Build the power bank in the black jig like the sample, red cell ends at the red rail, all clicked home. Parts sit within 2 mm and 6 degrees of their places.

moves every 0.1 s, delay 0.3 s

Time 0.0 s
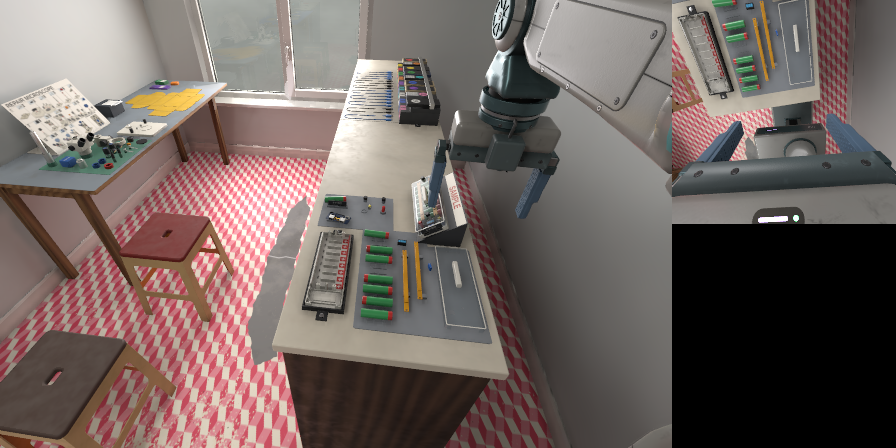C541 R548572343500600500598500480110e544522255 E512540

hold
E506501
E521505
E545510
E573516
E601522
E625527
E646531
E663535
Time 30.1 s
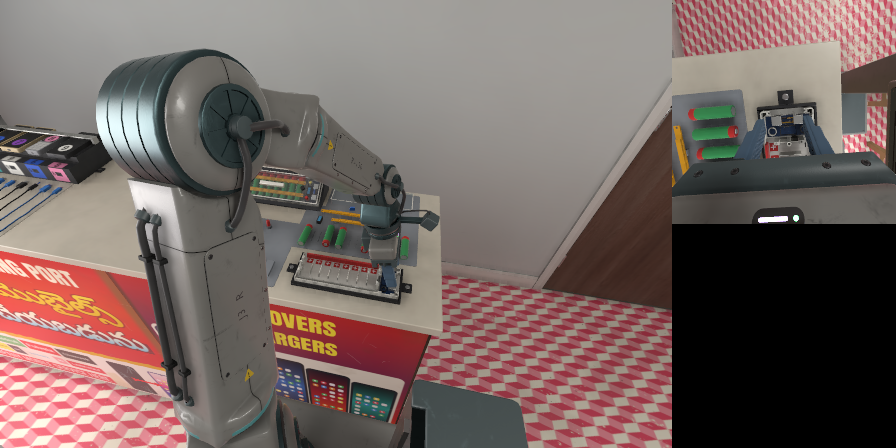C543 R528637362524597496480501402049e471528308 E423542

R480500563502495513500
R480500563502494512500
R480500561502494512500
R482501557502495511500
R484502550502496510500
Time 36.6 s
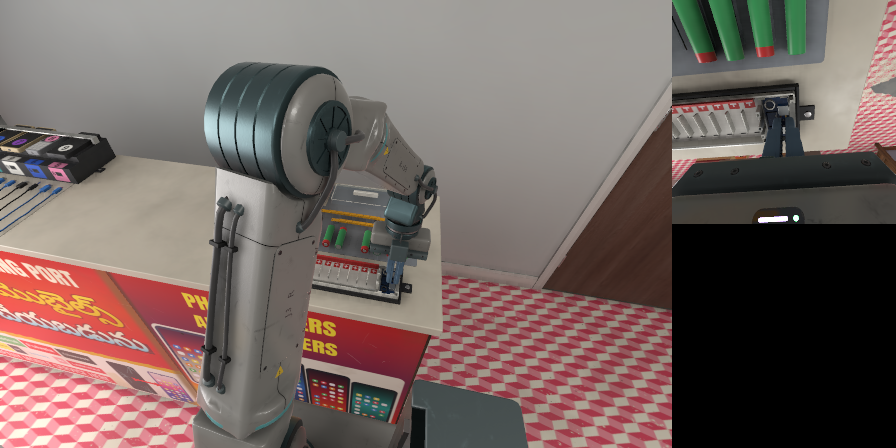C543 R529641359497599484598500480004e488531312 E423542

R500499500
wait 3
R499491500
R495482501
R479478504501500500500
R460481507502500500500
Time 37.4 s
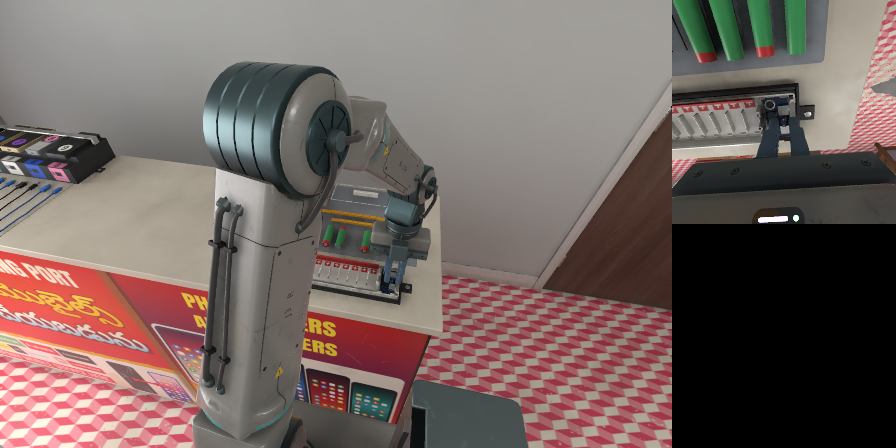C543 R529641359497599484598500480013e488531312 E423542

R444489510503500499500
R437496511503500499500
R434500512503500499500
R434501512504500500500
R434500511504500500500
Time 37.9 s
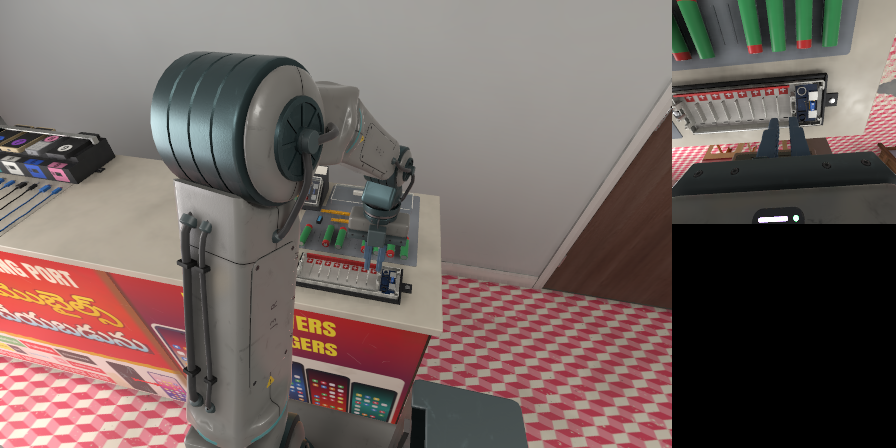C543 R518633361497599486598500480013e481527304 E423542

R434500511504500500500
R434500513503500499500
R435500513503500499500
R440500511503500500500
R446500509504500500500e491502505
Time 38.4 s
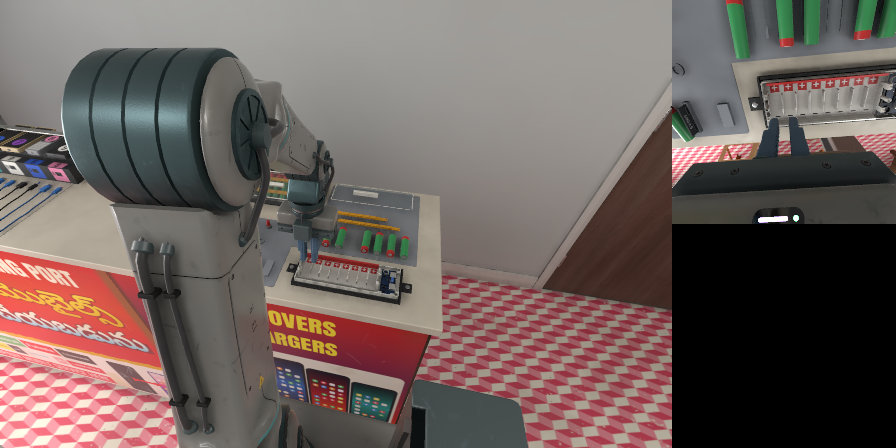C543 R480633367499600493598500480013e473525298 E423542

R456501508
R466502507502500500500
R477504504
R487504502
R495503501
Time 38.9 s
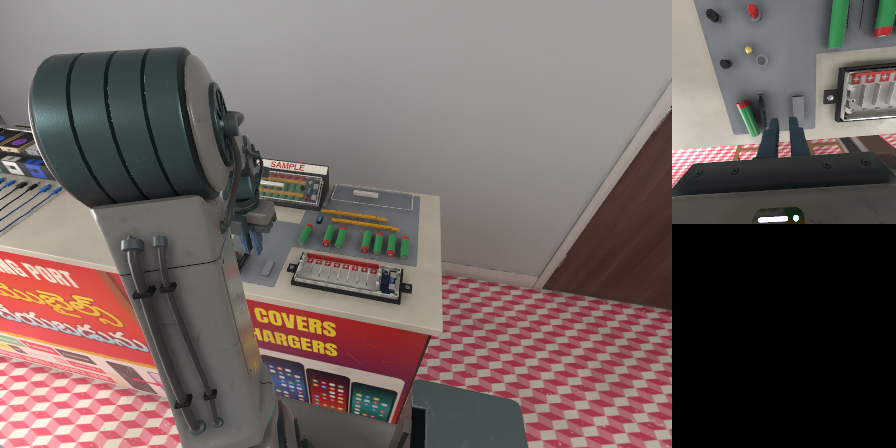C543 R451633372500600499598500479013e467526301 E423542

R499503501
R500502501501500500500
hold
hold
R500507499500500500495
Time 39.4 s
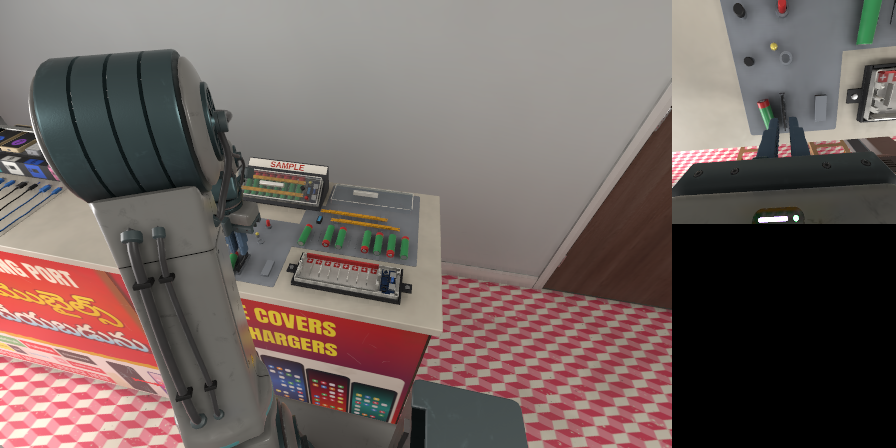C543 R444635373500600500598500480013e464527303 E423542

R500515499
R500517499
R500513500
R500508500
R500504500
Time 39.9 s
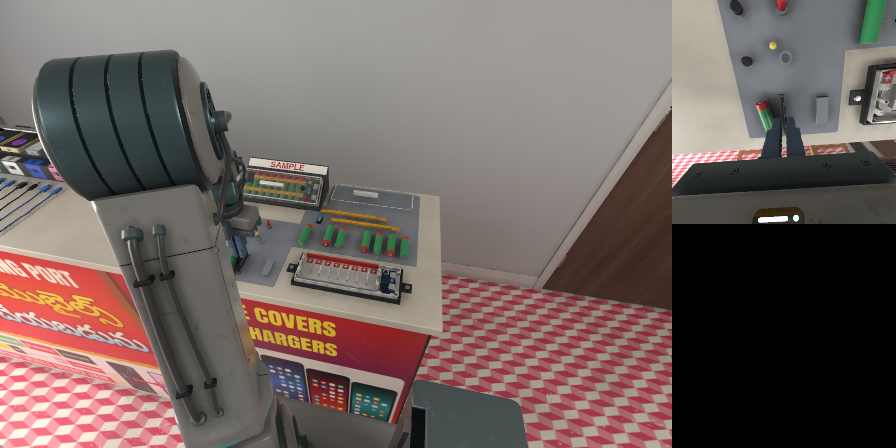C543 R444637373500600500598500480006e464527304 E423542

hold
hold
hold
R500500500500500500494
hold
hold
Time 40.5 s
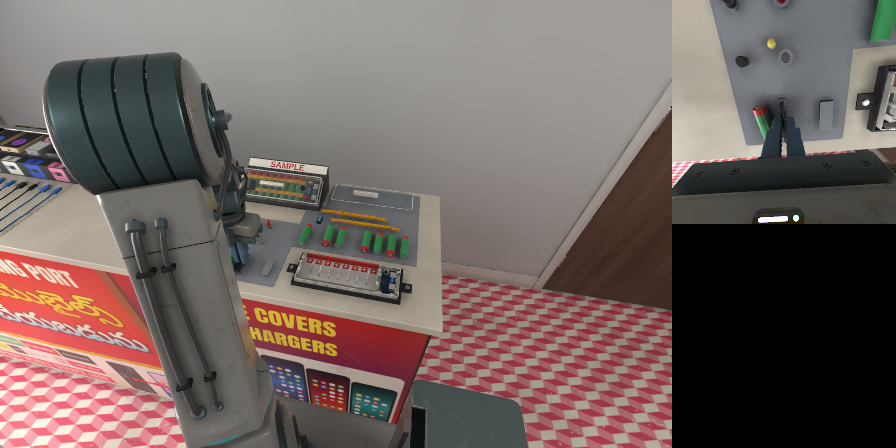C543 R444642373500600500598500480006e463528306 E423542

hold
hold
hold
R500491500
R502482499
R512471497
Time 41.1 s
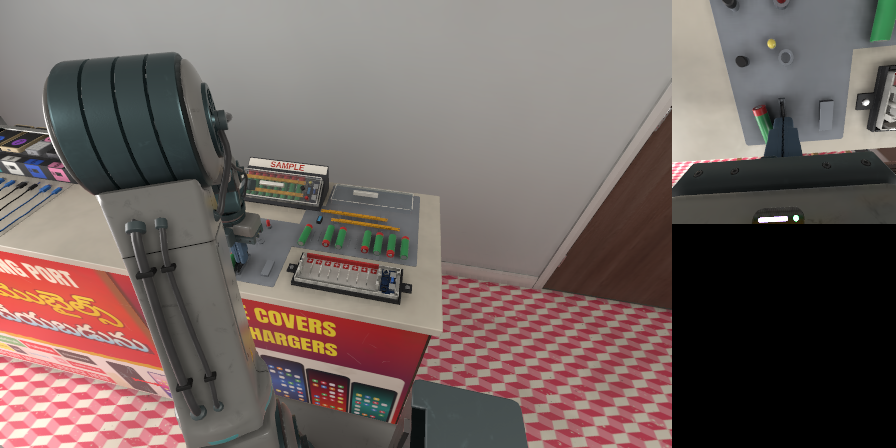C543 R444642373500600500598500480001e463528306 E423542

R525468495
R541476493
R554488491
R561497489
R562499489
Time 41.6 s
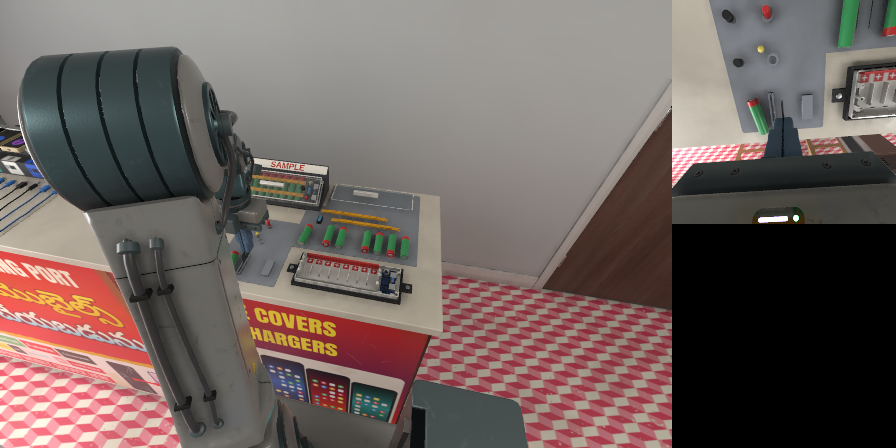C543 R451630372500600501598500480001e466525300 E423542

R562500489
R562500490
R562500490
R561500489
R560500489
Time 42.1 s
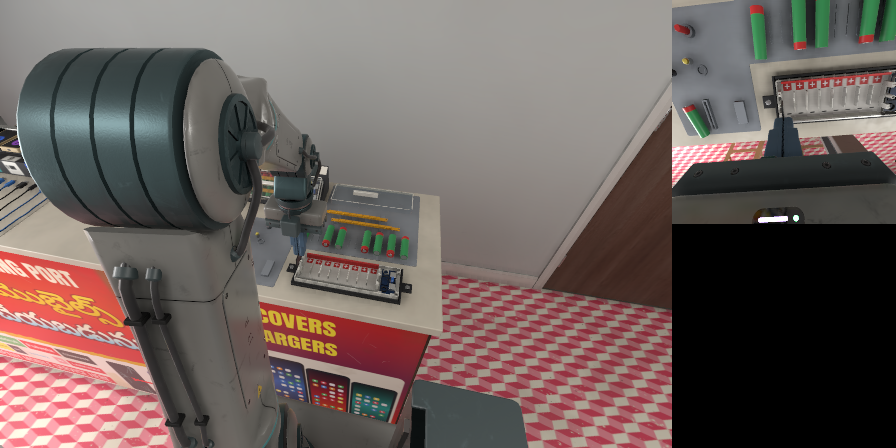C543 R482629367500600500598500480001e473523292 E423542

R558500490
R552501491
R546501492
R539503493
R534505494e512504510
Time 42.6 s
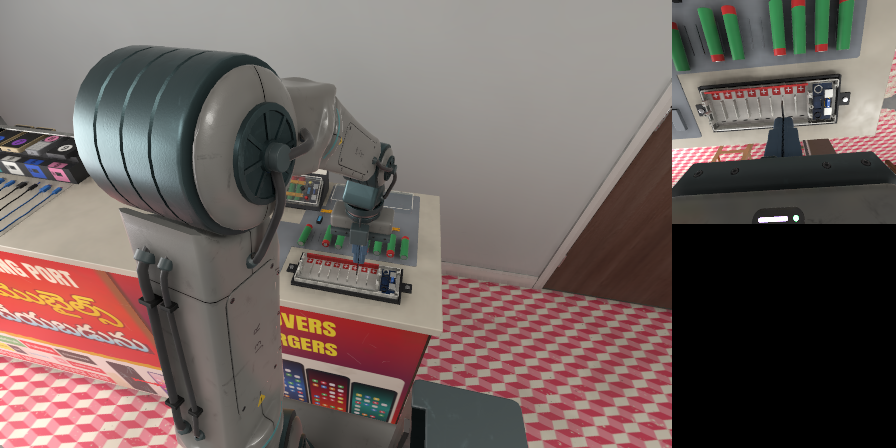C543 R513629362500600500598500480001e479524294 E423542

R525509496e512504509
R517512497
R509512499
R503509500
R500505500
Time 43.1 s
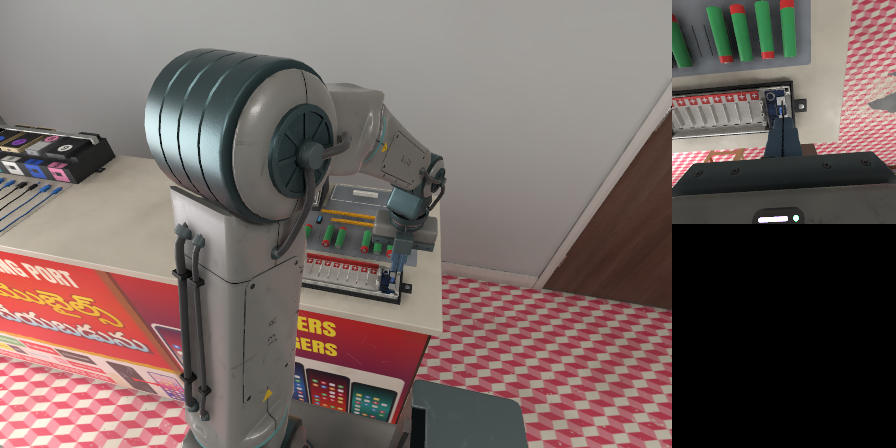C543 R530631359500600500598500480001e484525299 E423542

R500503500
hold
hold
hold
R499504500
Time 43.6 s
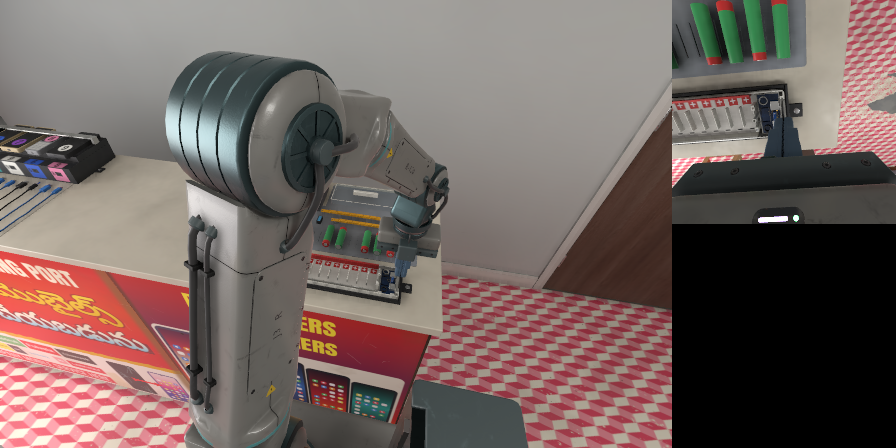C543 R532635358501600500598499480001e486527302 E423542

R499509500
R499511500
R500510500
R500508500
R500506500
R500503500
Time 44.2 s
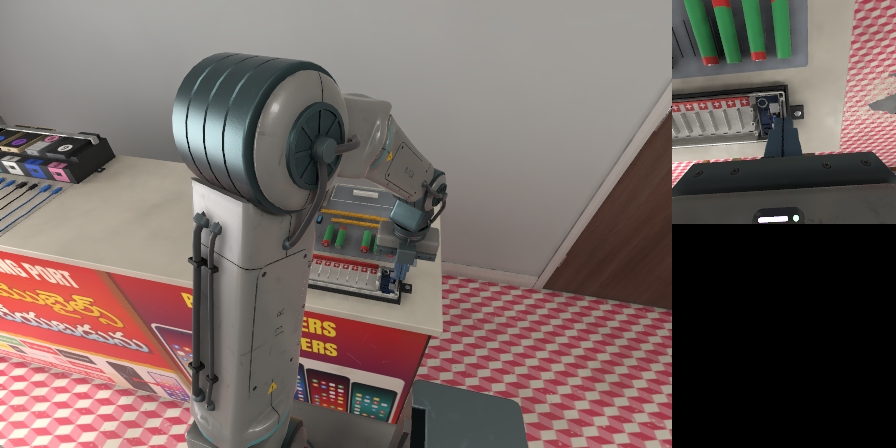C543 R532637358501600500598499480001e486527303 E423542

hold
hold
R500501500500500500510
R500501500500500500508
hold
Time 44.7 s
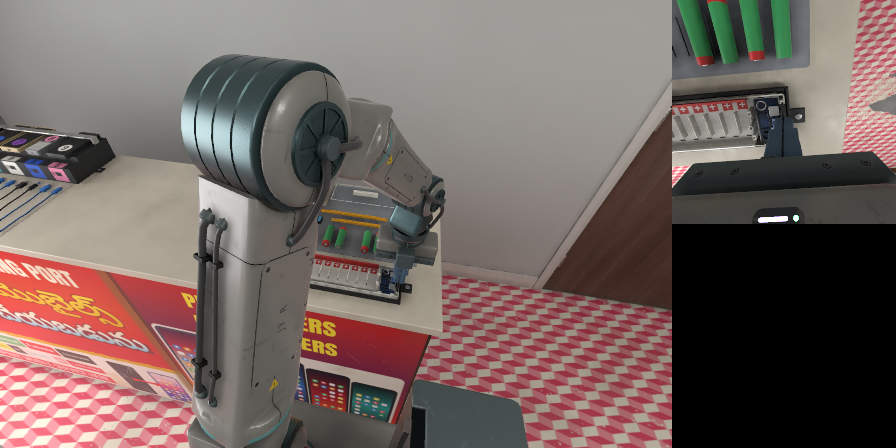C543 R532640358501600500598499480001e487528305 E423542

hold
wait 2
R499491501500502500500
R495482505500505500500
R485481518500515500500
R473488532500527500526
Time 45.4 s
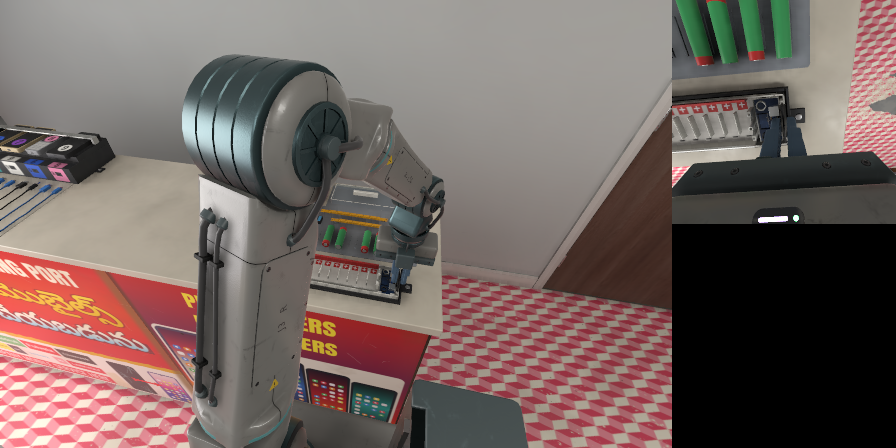C543 R532641358501600500598499480008e487528305 E423542

R464494544500537500500
R459498549500542500500
R457500550500544500500
R457501551500545500500
R458500551500544501500
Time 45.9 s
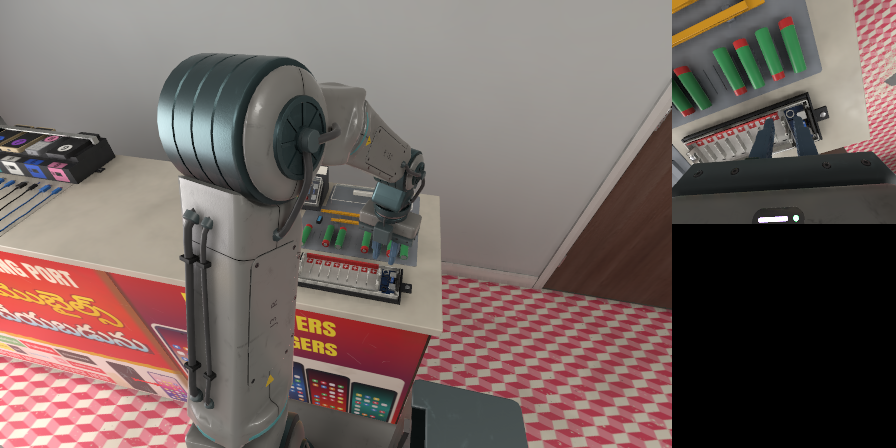C543 R522634370501600500585499447034e482528307 E423542

R459500550500543501500
R462501546500540500500
R466502540500536500500
R472504532501529500500
R479506524501522500500
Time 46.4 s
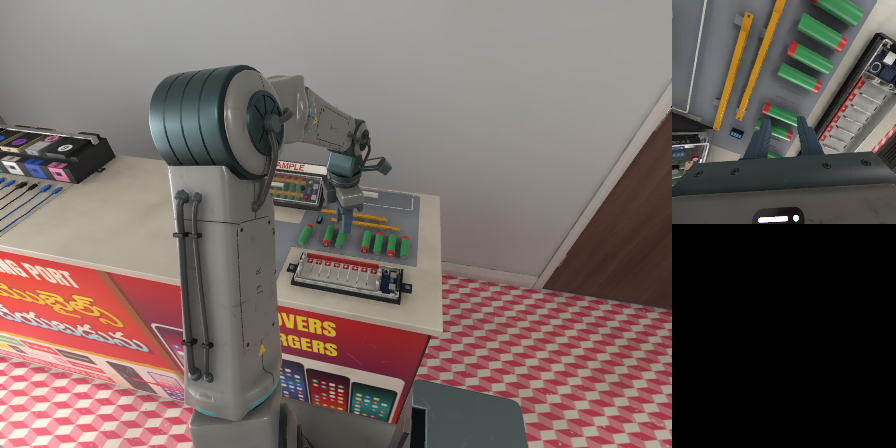C543 R500634396500600499524499403034e471536323 E423542

R488507515500514500500
R494507508500507500500
R499506503
R500503500
hold
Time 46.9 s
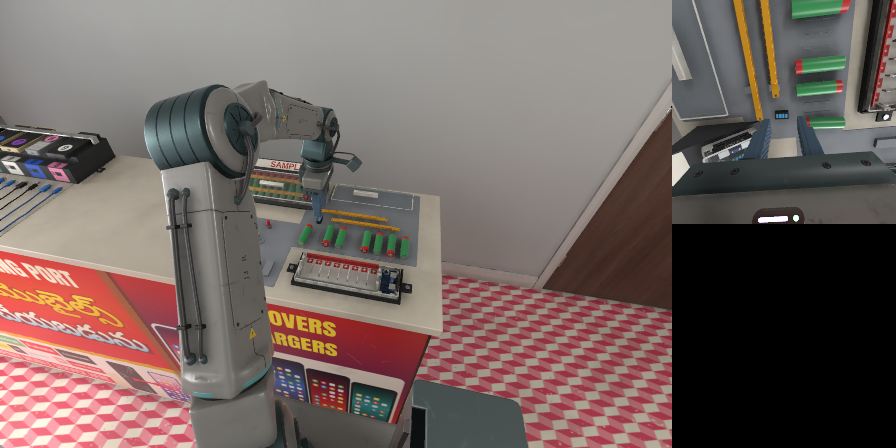C543 R487636411500600500477500403034e462544333 E423542

hold
R500500500
hold
R500502500500501500493
R500508500
R500515500500502500500
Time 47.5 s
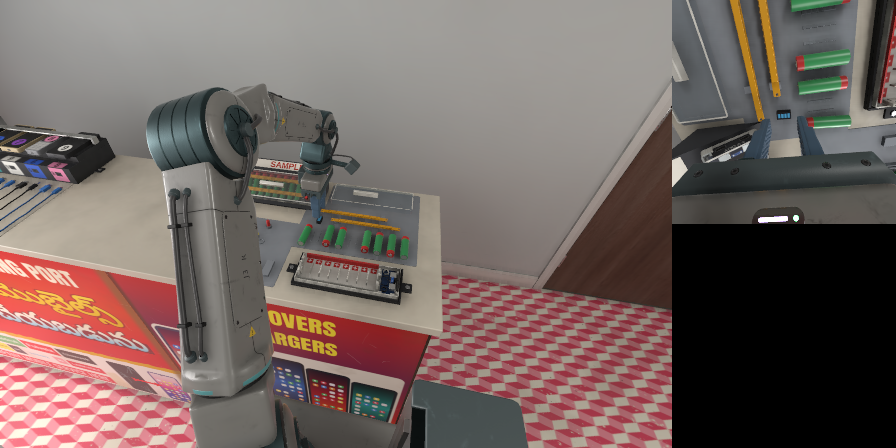C543 R487638412501600500475500403034e462545334 E423542

R500517500
R500514500
R500508500
R500504500
hold
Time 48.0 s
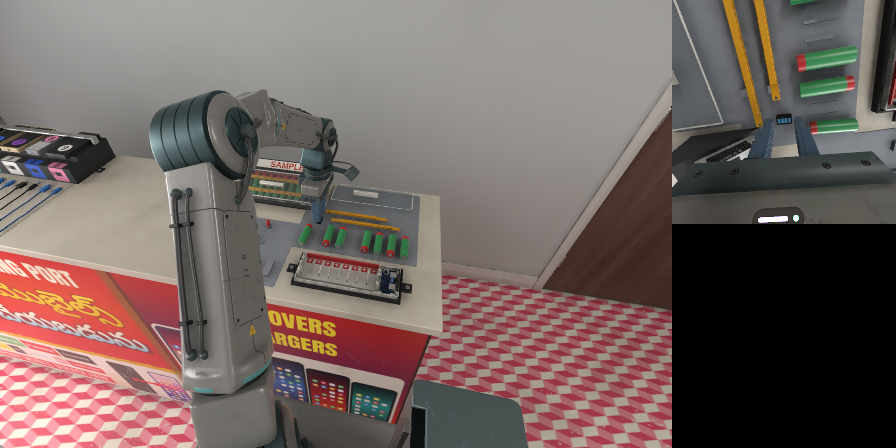C543 R487643412500600500473500404027e461547336 E423542

hold
hold
R500500499500500500481
hold
hold
hold
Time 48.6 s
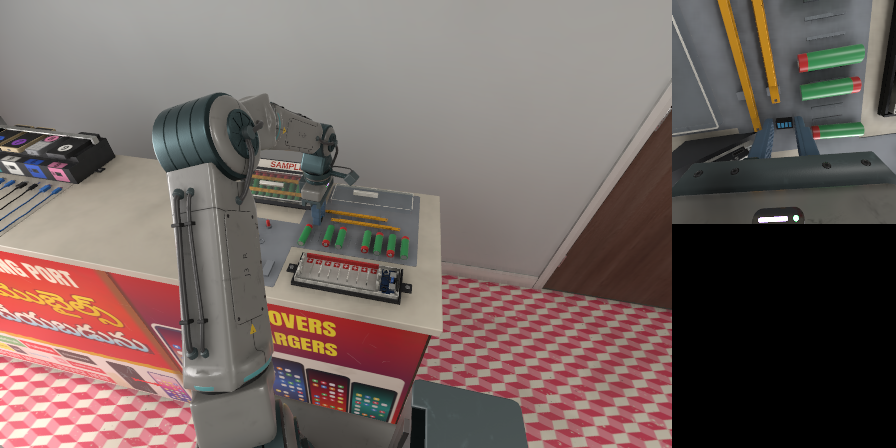C543 R487645412501600500473500404027e461547337 E423542

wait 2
R500491500
R501482498
R508472489
R516470478
R525478465500499500500
R532490455500498500500
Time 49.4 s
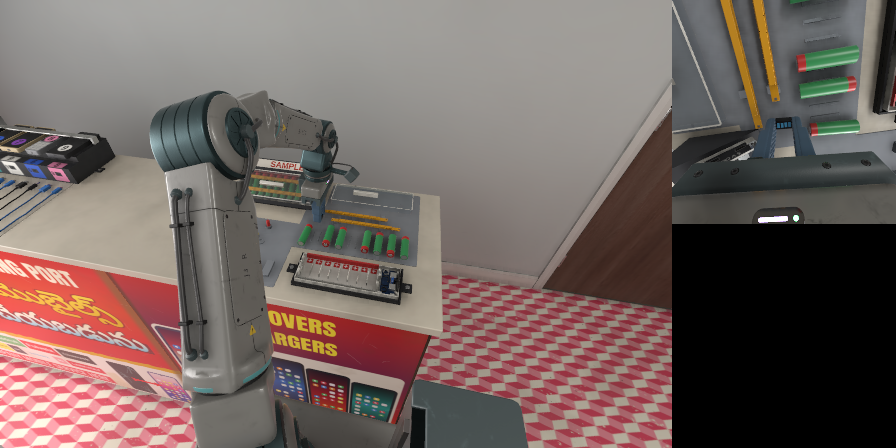C543 R487642411501600500473500404021e461546335 E423542

R536497450500498500500
R538499449
R536500450499498500500
R534500453499498499500
R530500457
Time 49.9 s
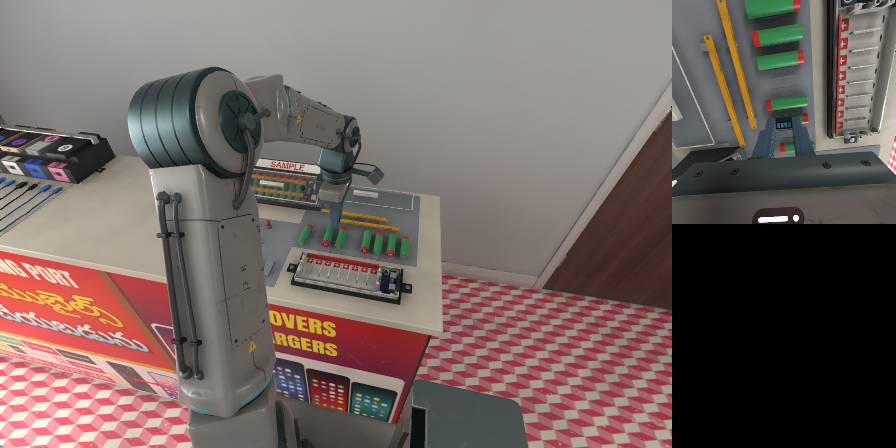C543 R498633396500600501475501403021e467535321 E423542

R527500462500499499500
R523502467
R521504472500499500500
R516507478
R512508485500499500500
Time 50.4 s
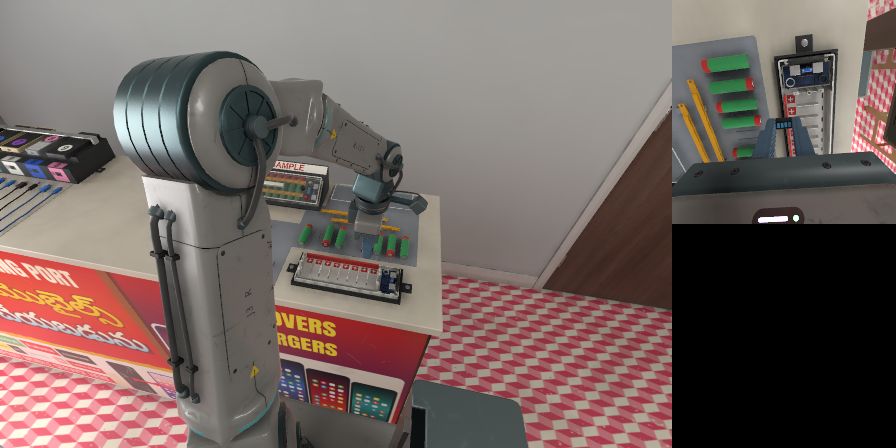C543 R517633370501600500478500403021e474528308 E423542

R506509492
R502508496e504501502
R500506499e503501502
Re502500502
R500501500
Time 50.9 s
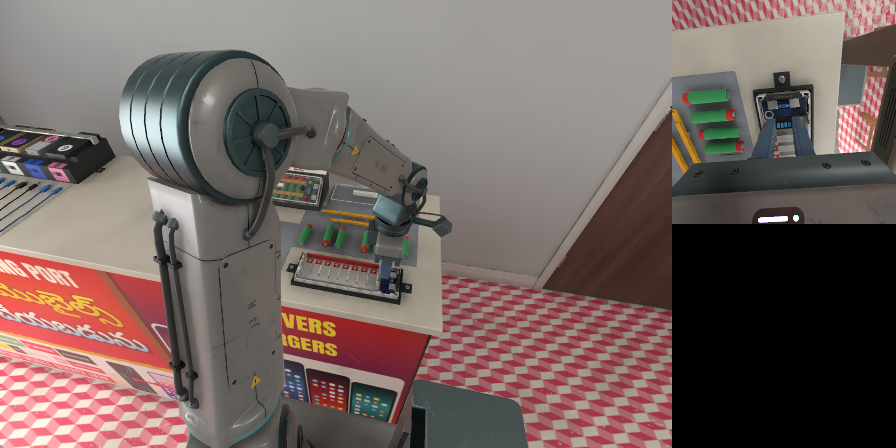C543 R525636360501600500479501402021e477527305 E423542

hold
hold
hold
R500505501
R500509502
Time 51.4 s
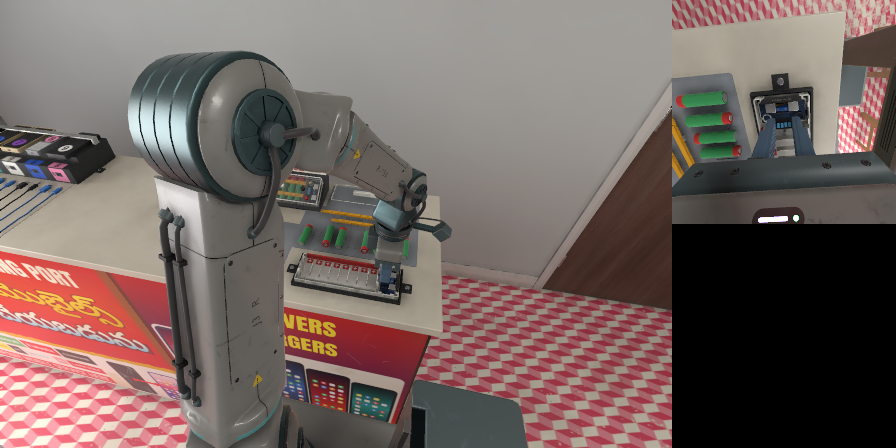C543 R525638360501600500479500402021e478527306 E423542

R500510502
R500507501
R500504499
R500502499
R500501500
hold
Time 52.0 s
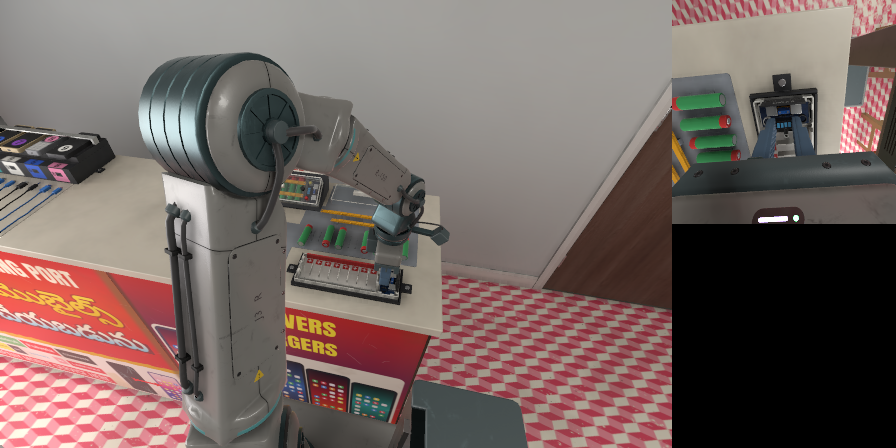C543 R525641360501600500479500402021e478528309 E423542

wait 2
R500502500
R500504500
R500505500
R500505500
R500505501
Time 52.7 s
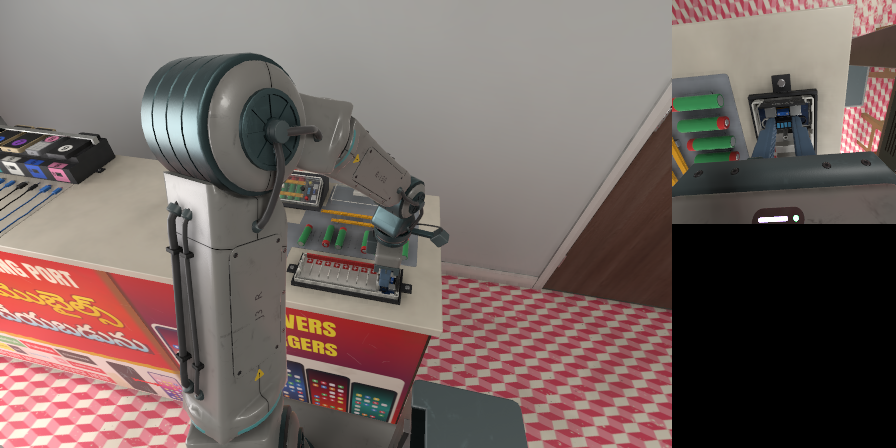C543 R525642360501600500479500402021e478529309 E423542

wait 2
R500502501
R500500501500500500510
R500500501500500500504
R500500500
hold
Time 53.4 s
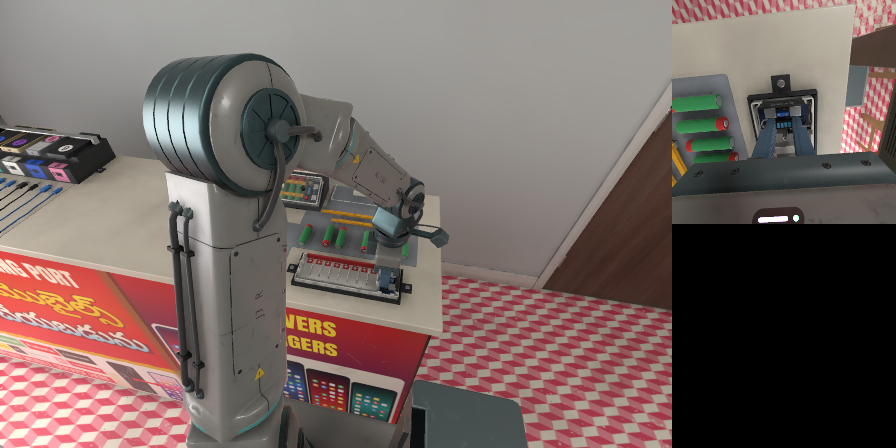C543 R525643360501600500479500402021e478529310 E423542

hold
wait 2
R499490500
R496481502500498500500
R481476509500492500500
R465480518500486500500
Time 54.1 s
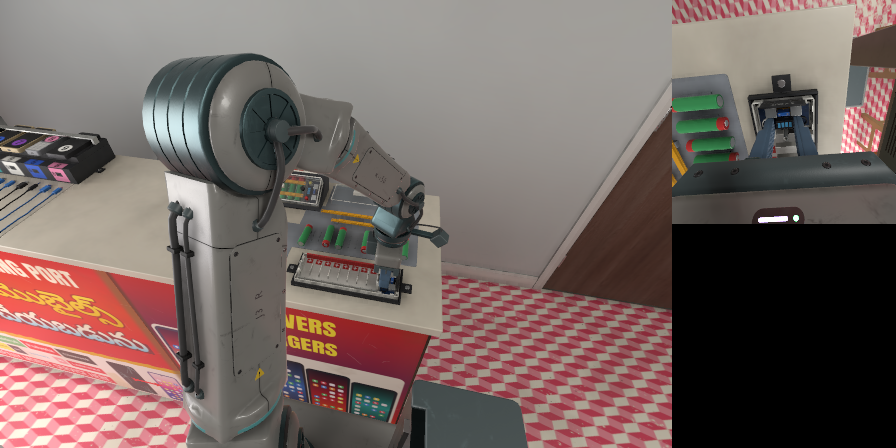C543 R525643360501600500479500402025e478529310 E423542

R450487525500481500500
R443495528499477500500
R440499530500476500500
R439501531500476501500
R439501530500476501500
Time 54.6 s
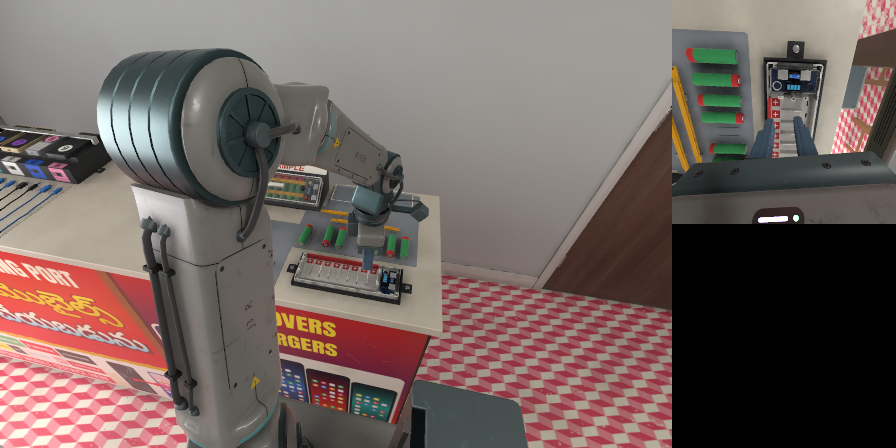C543 R512633367501600500496500400025e474526303 E423542

R440500529500476501500
R440500530500476500500
R441500530500476501500e486510517
R445500528500478501500
R452501524501481501500
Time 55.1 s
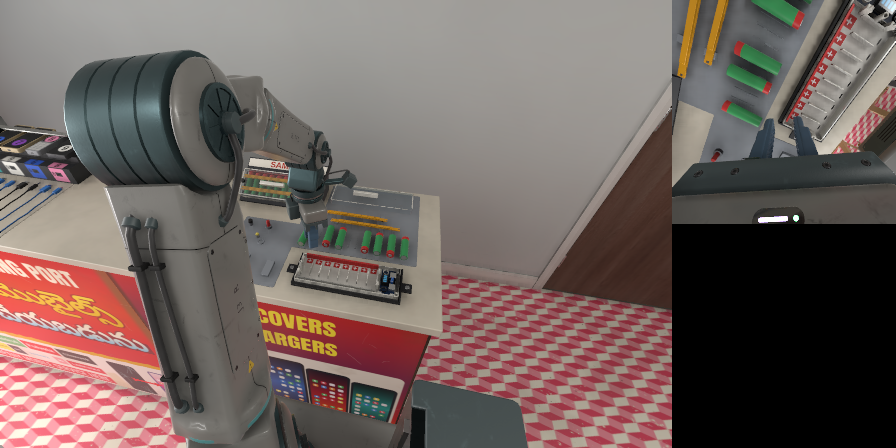C543 R484633380501600500535500406025e466528308 E423542

R460503519501484501500
R469506515500488500500
R481507510500492500500
R490508505
R497506501
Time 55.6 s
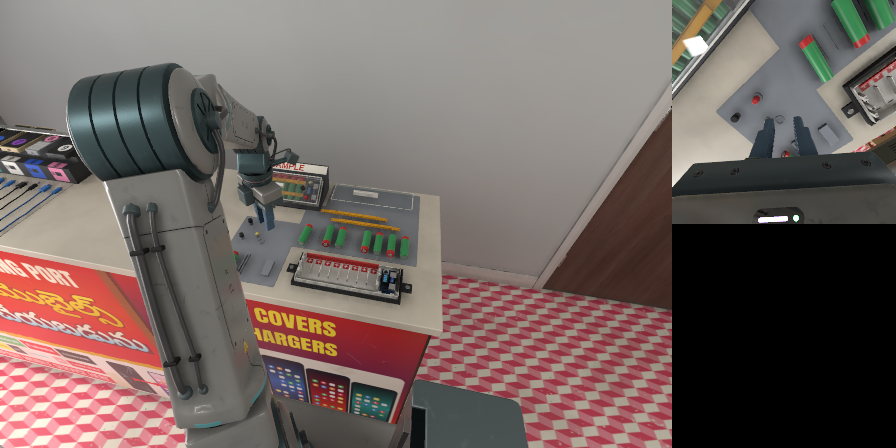C543 R456633394500600500568500426025e458533317 E423542

hold
R500501501
hold
hold
R501500500500499500500
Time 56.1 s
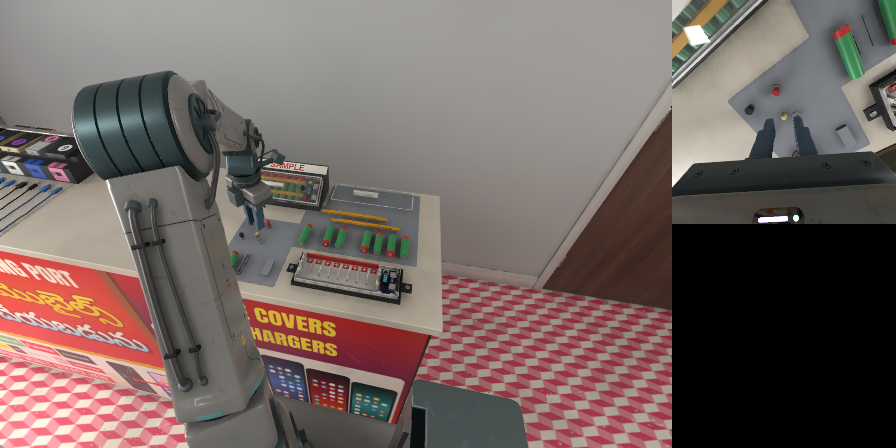C543 R449637397500600500574500433025e456536320 E423542

hold
hold
R500508499500500500494
R499515499
R499517499
R500513500
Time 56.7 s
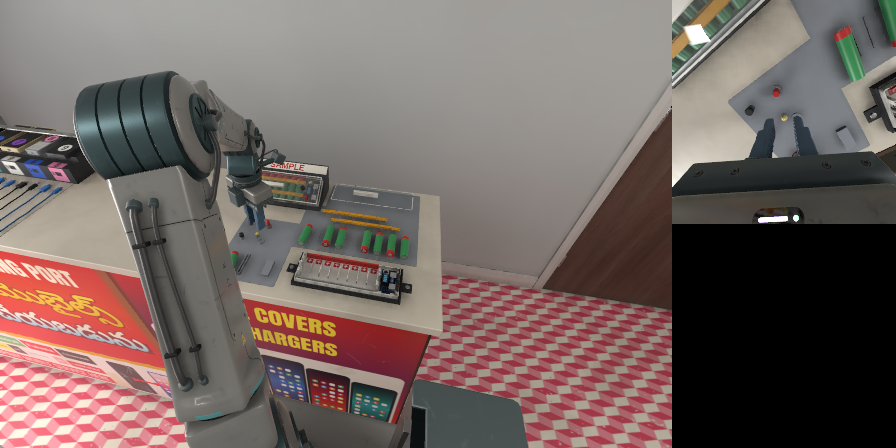C543 R449637397500600500575500434025e456536320 E423542

R501508500
R500504500
hold
hold
hold
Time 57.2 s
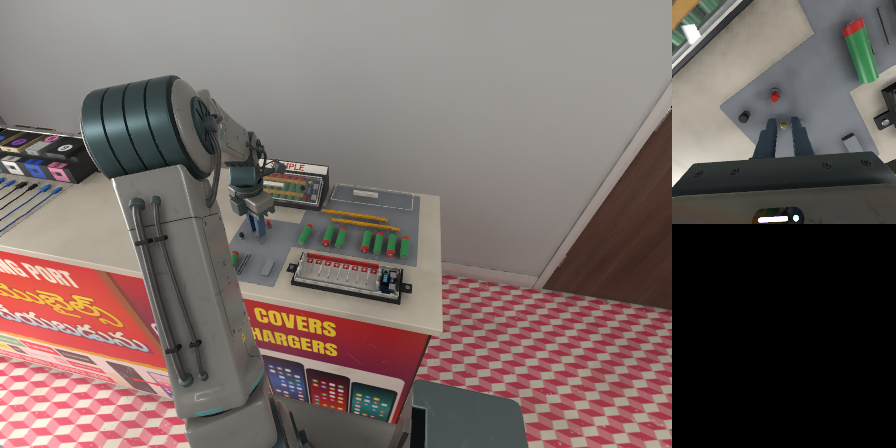C543 R449643397500600500575500434019e455538323 E423542

R500500500500500500481
hold
hold
hold
hold
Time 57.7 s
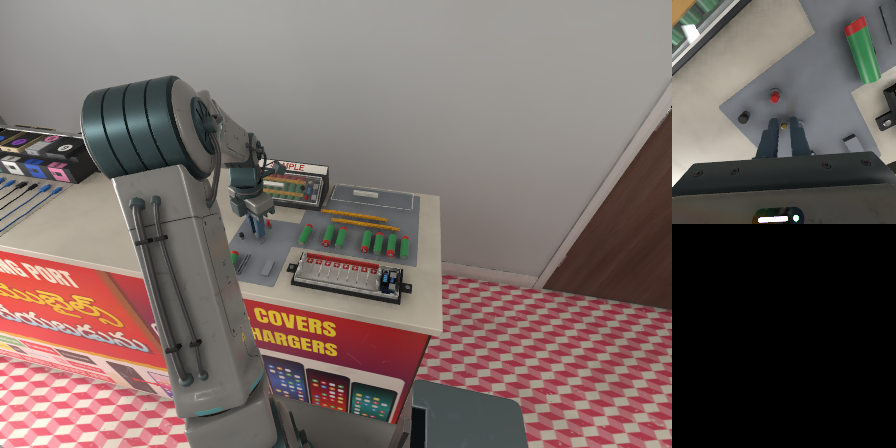C543 R449644397500600500575500434008e455538323 E423542

hold
R501490500
R503480499
R514470494
R528468488
R544477482
R555489478
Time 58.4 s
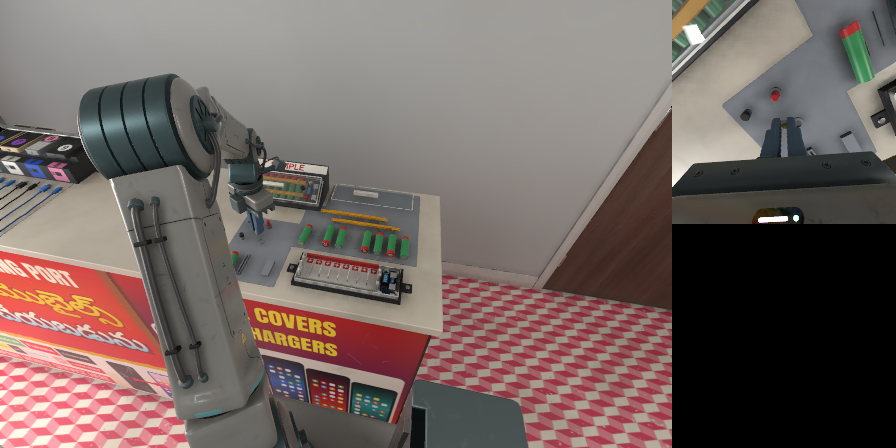C543 R449640397500600500575500434007e455537321 E423542

R561498476
R562500476
R561500475
R561500475
R560500476500500499500
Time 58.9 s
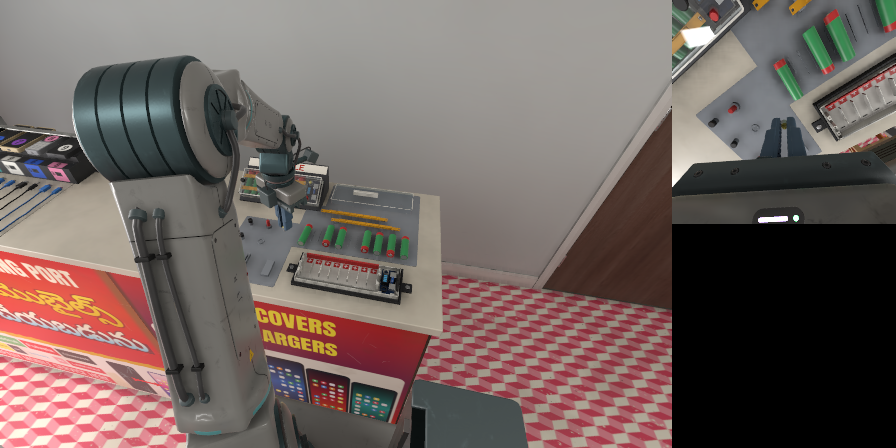C543 R472631388500600500575500434007e465530311 E423542

R559500477
R554500478
R549500480
R542502483
R536505486
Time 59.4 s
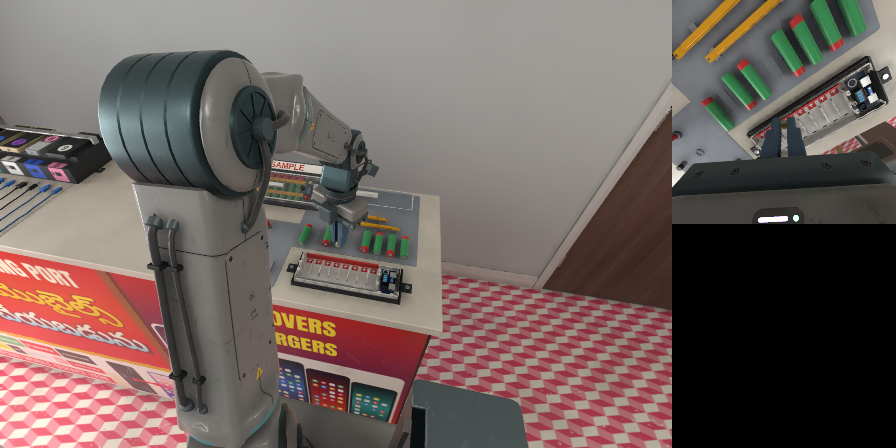C543 R500631377500600500575500434007e474527306 E423542

R528508489
R521510492e510502505
R511510496
R505510498
R500507500
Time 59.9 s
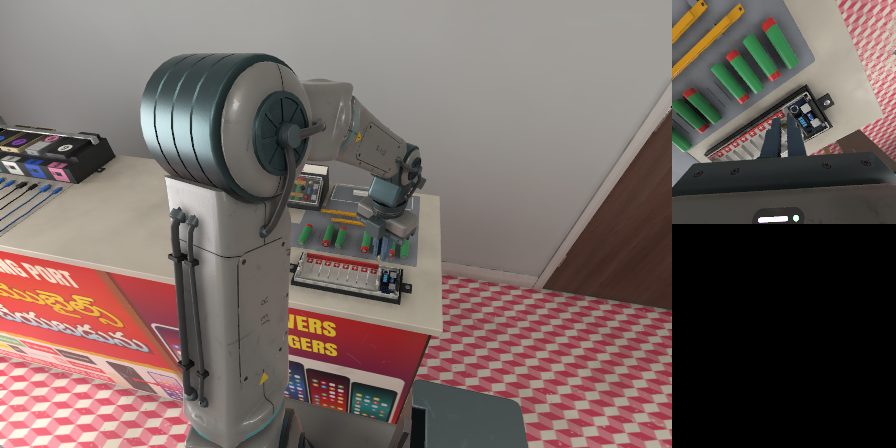C543 R524633368501600500575499434007e480528307 E423542

R500504500
hold
R500500500
hold
hold
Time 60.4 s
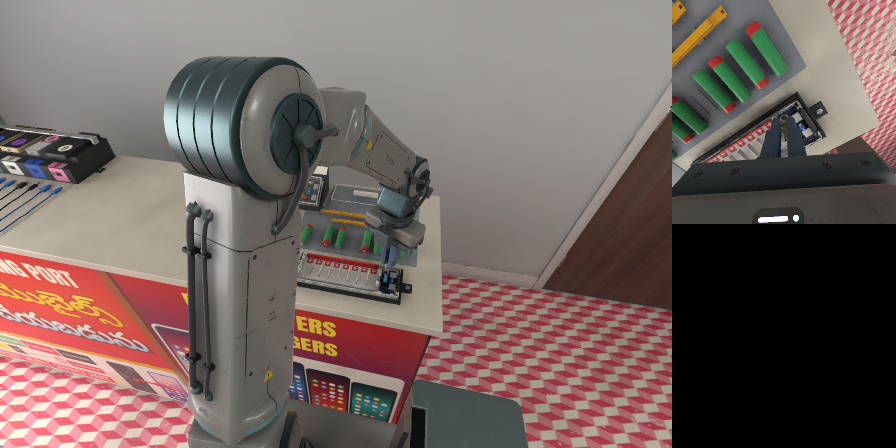C543 R527637367501600499575499434007e482529309 E423542

R500504500
R499509499
R499510499
R500508500
R500505500
R500503500
hold
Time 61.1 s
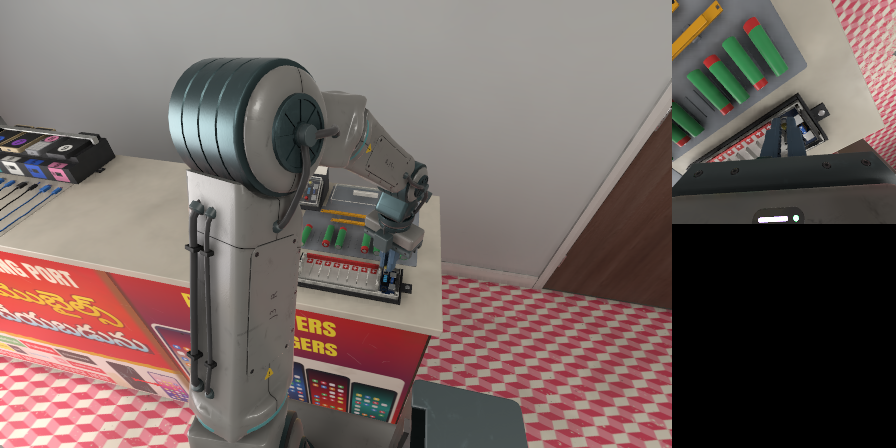C543 R527639366501600500575499434007e482529310 E423542

hold
R500498500
R500496500
R500495500
hold
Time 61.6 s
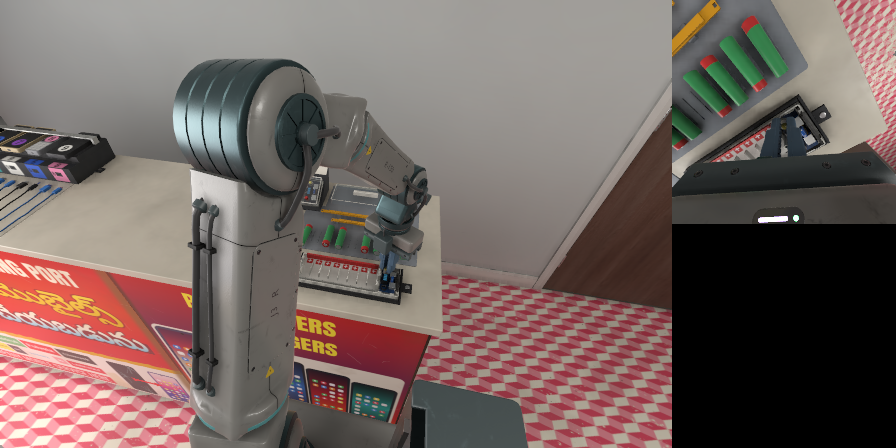C543 R527641367501600500575499434007e483530311 E423542

hold
hold
R500502500
R500505499
R500505499
